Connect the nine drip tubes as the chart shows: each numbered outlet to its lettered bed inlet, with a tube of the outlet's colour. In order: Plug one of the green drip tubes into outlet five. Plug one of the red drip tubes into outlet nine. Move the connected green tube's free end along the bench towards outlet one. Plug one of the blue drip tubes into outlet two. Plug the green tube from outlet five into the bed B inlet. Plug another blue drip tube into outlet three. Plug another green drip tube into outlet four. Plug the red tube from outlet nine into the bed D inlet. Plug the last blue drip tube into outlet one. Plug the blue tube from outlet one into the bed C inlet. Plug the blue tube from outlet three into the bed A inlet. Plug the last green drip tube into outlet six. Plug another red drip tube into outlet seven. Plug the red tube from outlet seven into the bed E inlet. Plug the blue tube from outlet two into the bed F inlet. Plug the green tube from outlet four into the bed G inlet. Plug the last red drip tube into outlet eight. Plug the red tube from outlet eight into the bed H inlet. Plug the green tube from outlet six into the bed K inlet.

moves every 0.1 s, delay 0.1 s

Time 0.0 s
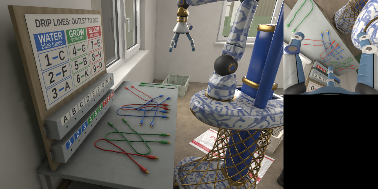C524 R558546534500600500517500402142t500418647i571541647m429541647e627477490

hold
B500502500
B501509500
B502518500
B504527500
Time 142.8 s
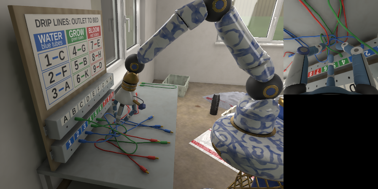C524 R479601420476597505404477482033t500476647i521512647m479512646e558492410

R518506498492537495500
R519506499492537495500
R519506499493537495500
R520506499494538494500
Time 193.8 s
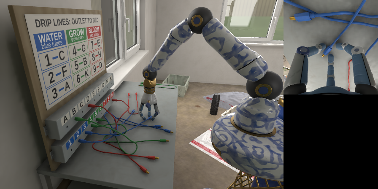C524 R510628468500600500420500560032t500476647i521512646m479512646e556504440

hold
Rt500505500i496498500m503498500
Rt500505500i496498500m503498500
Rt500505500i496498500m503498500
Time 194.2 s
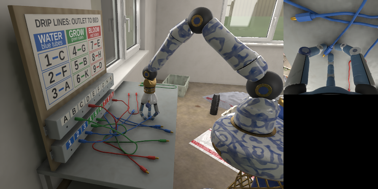C524 R510627467500600500420500560023t500480647i517510646m483510646e556504440

Rt500506499i496497500m504498500
Ri496497500m504498500
Rt500505500i496497500m504498500
Rt500503498i496498498m503498498
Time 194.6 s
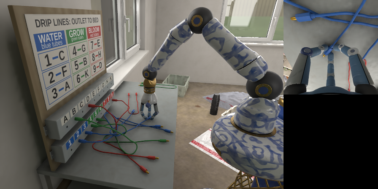C524 R510627467500600500420500560016t500483647i513507647m486508647e556504440

Rt500512494i487493492m513492492
Rt500519489i479487484m521487485
Rt500522488i476485482m523486483
Ri479486484m518487486
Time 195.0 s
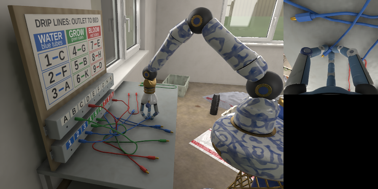C524 R510628467500600500420500560007t500484646i508507644m495506642e556504440

R499501501i480486485
R499497501m516487488
R500492501
R501488500t500519491i483488488m513489490
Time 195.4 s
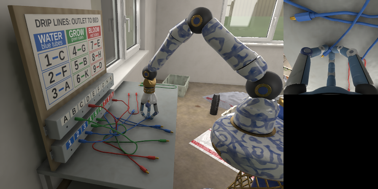C524 R510626468500600500420500560007t500484646i508507644m495506642e556504439

R500487500t500515493i487490491m509491493
R499490500
R500494500
hold
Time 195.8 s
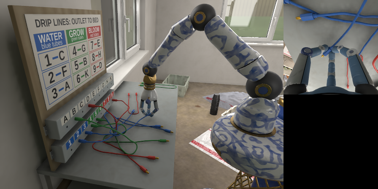C524 R510622468500600500420500560007t500484646i508507644m495507643e558501438

hold
hold
R500494499
R499488497
R499486493
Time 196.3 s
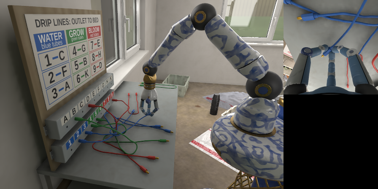C524 R510620467500600500420500560007t500484646i508507644m495507643e559500437

R498487489
R497486487500497500500
R497485485500494500500
R497484484500492500500
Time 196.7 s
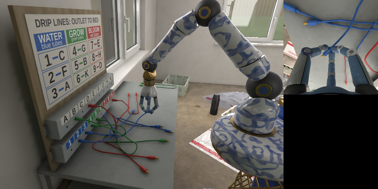C524 R509614463500600500418500557007t500484646i508507644m495507643e561496433

R496483482500491501500
R495482480500489501500
R495482479500488501500
R494482478500486501500
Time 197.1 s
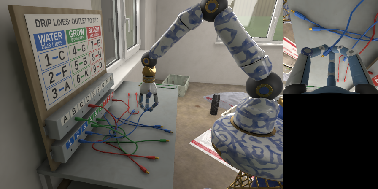C524 R507607455498600501411498545007t500484646i508507644m495507643e565491429

R493482476500484501500
R492482474500482501500
R490483472501480501500
R489484471501479501500
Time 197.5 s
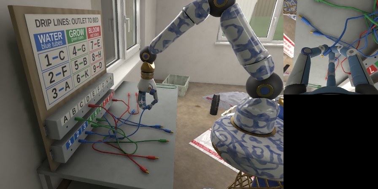C524 R504599444496600501402496521007t500484646i508507644m495507643e568488424

R488485470501477501500
R486485468501475502500
R485486467501474502500t500517492i485489490m510490492
R484487465502472502500t500519490i483488488m513489490
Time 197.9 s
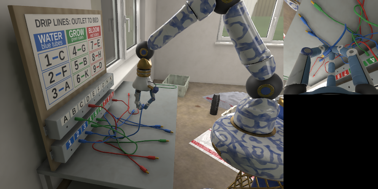C524 R498593431494600501401494486007t500484646i508507644m495507643e569486420

R483489464502470502500t500521489i481487486m515488488
R481491461502469502500t500522488i480486484m516487487
R479494460503468502500
R477497458504468502500t500521488
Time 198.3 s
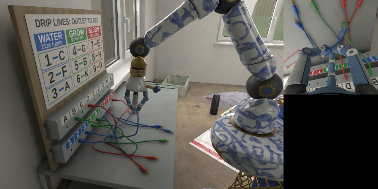C524 R490588414491600502418493443007t500485646i508507644m495507642e566487416

R475500457504467502500
R473504458504467502500
R471507459504469502500
R468511462503471502500
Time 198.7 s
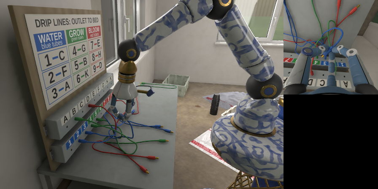C524 R479589396488599503454497411007t500484646i508507644m495507642e556494412

R465515467503473502500
R462520475503477502500
R461524483503481502500
R461528490502488502500
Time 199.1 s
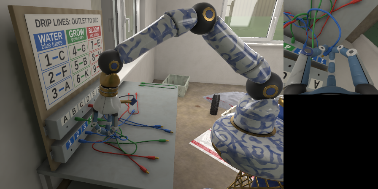C524 R463596383485599503491502400007t500485646i508507644m495507642e542509407

R464530496501495501500
R471533501
R479534504
R486527505
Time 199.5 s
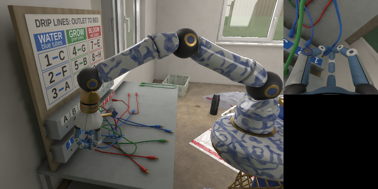C524 R449609382485599503499503400007t500485646i508507644m495507642e532527403

R490518504
R494509502t500519490i482487488m513488490
R498503501500500501500t500515492i487490491m509491493
R500500500
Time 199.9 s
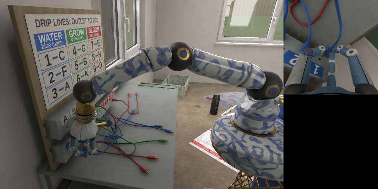C524 R446616383484599503498503400007t500484646i508507644m495507643e530532403

hold
R499499500t500516492i485489490m510490492
R497497500500500499500
R494495500
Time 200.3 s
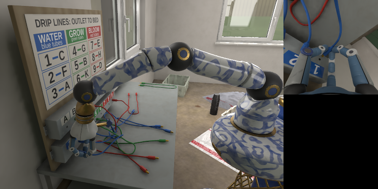C524 R445616383484599503499503400007t500484646i508507644m495507643e530533402

R493497501499500499500t500517491i485489489m511490491
R495499501
R495501501
R495501501
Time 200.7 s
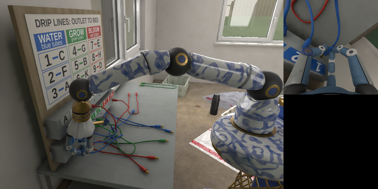C524 R443615383486599502499502400007t500484646i508507644m495507643e529537401

R495500501501500502500
R496497501501500504500
R495496501502500507500
R494496501502500509500t500519490i482487487m514488489
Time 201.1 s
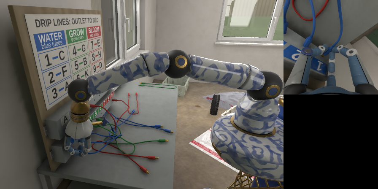C524 R441614383482598504499503400007t500484646i508507644m495507643e530535401

R494497501502500510500t500521488i479485484m516487487
R494498501502500511500t500524487i477484482m517486485e506482505
R494499500502500511500e506484503
R493498501501500510500
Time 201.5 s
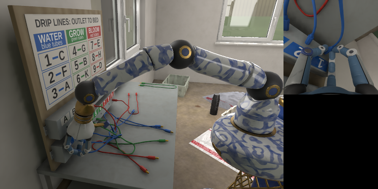C524 R440614383469595507498507400007t500484646i508507644m497507642e532527402

R492498501502500509500t500523486m517485485
R491498501502499509500
R490498501501499509500
R490498502501499508500
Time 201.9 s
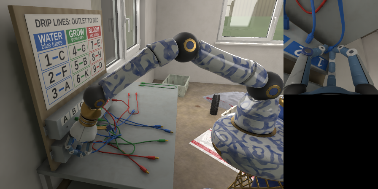C524 R439614384458590509497509400007t500484646i508509645m498506642e534522401

R494501499
hold
hold
R497500499
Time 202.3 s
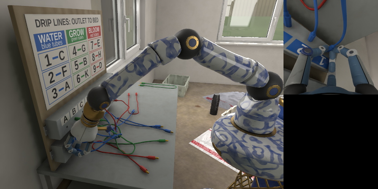C524 R438614384454588510497509400007t500486645i508509645m498507642e535521400

R500500498t500517491i482486486m512489489
R500501498t500506498i494495497m505496497
Rt500499500i501500500m500500499
Rt500499500i501500500m500501500
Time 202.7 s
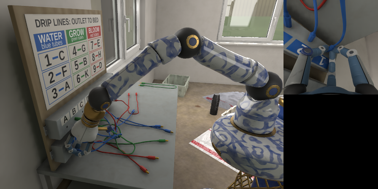C524 R438614384454588510497509400008t500485646i508510645m497507643e535520400

Rt500499499i501500499m499501499
hold
R501500499t500501499
R507500500503495500500
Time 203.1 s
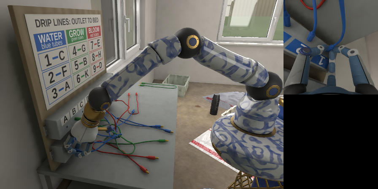C524 R438614384454588510497509400011t500482646i510511645m496507642e535520400

R514500500506489501500m501501500
R517499500507487501500t500502499i500499500
R516499501507488500500
R510500500504493500500t500501500
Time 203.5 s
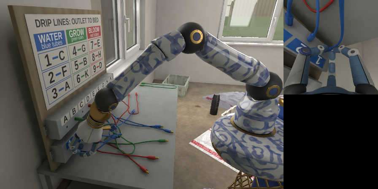C524 R444613383451587510512517402011t500483645i510510645m496508642e539514399

R504500500502497500500t500500501i503500501m494501503
Ri505499501m492501503
Rt500499501m491501503
Rt500500501i501497501m496498503
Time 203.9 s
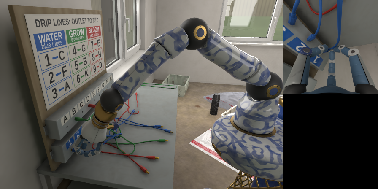C524 R446614383451586510517521404015t500483646i513510646m490509644e540513399

R499501501t500503501i498497501m500498502
R498501501t500504500m502498501
Rt500505500i496496500m503498500
R499500501t500503499i496496498m504497498
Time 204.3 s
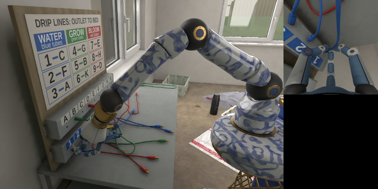C524 R445614384451587510516520403012t500486646i513508647m489507647e539514399

R497500501t500510495i486491491m514492492
R494500500t500518489i476485482m523486483
R493500499t500518490
R492500499t500516491i480488486m518488486
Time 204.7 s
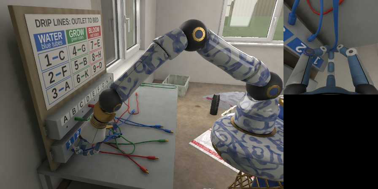C524 R444614384451587510516520403002t500490645i508505644m495505644e539515399

R490500500500499500500t500512494i485491491m513491491
R489500500t500507497i490493495m508493495
R487501500t500505498i493494497m505495497
R486501500i492494496m506494496
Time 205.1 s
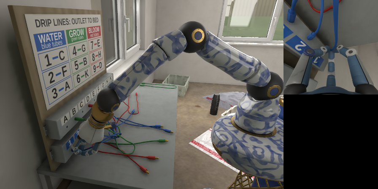C524 R443614383452587510517520404003t500490645i508506645m495506644e538516399

R486501501t500506497i490493494m507493495
Rt500507497i489492494m508492495
R490501499t500508496i488491493m509491494
Rt500509496i486491492m509491493
